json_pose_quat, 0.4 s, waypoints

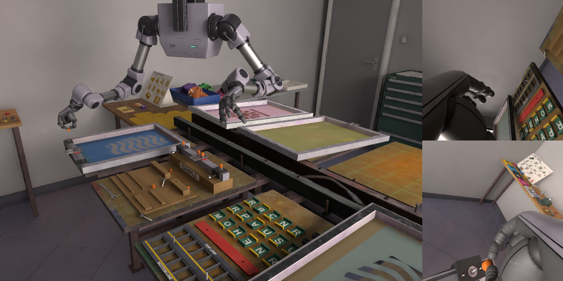R 411 -513 101, 0 0 -100, 19 -98 0, 2, tips 15 34 108, 22 55 110, 5 45 63, -12 42 56, -28 40 51. L 426 412 281, 42 53 -74, -90 36 -25, 96, tips 15 12 123, 26 -105 124, 5 -106 125, -16 -106 122, -40 -102 103. Base. Camera 1546 852 668, -84 -40 -36, -43 90 0
{"right": {"position": [0.411, -0.513, 0.101], "rotation": [0.002, -0.995, -0.096, 0.001], "gripper": 0.002, "thumb": [0.015, 0.034, 0.108], "index": [0.022, 0.055, 0.110], "middle": [0.005, 0.045, 0.063], "ring": [-0.012, 0.042, 0.056], "little": [-0.028, 0.040, 0.051]}, "left": {"position": [0.426, 0.412, 0.281], "rotation": [0.351, -0.558, 0.746, 0.092], "gripper": 0.096, "thumb": [0.015, 0.012, 0.123], "index": [0.026, -0.105, 0.124], "middle": [0.005, -0.106, 0.125], "ring": [-0.016, -0.106, 0.122], "little": [-0.040, -0.102, 0.103]}, "base": [0.000, 0.000, 0.000]}

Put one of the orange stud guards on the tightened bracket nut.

{"right": {"position": [0.412, -0.511, 0.100], "gripper": 0.000, "thumb": [0.016, 0.039, 0.106], "index": [0.022, 0.050, 0.107], "middle": [0.005, 0.044, 0.063], "little": [-0.027, 0.040, 0.051]}, "left": {"position": [0.427, 0.413, 0.282], "rotation": [0.351, -0.558, 0.746, 0.091]}, "base": [0.001, 0.001, 0.000]}
